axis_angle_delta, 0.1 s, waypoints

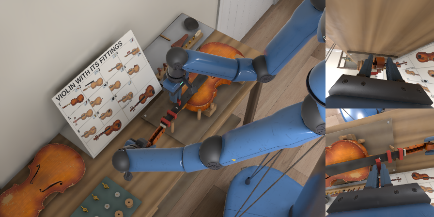R 511 -89 992, 2 1 -100, 43 90 1, 11. L 579 90 907, -15 -70 -70, 94 -31 11, 39. Base. Camera 309 904 2378, 14 -55 -82, -98 -22 -2

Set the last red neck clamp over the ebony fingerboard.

right position: -0.5 0.7 -1.0; rotation: -0.25 0.80 0.54 1.7; gripper: 0.0
left position: -0.1 0.0 0.0; rotation: 0.51 0.52 -0.69 0.6; gripper: 0.0
base: 0.0 0.0 0.0
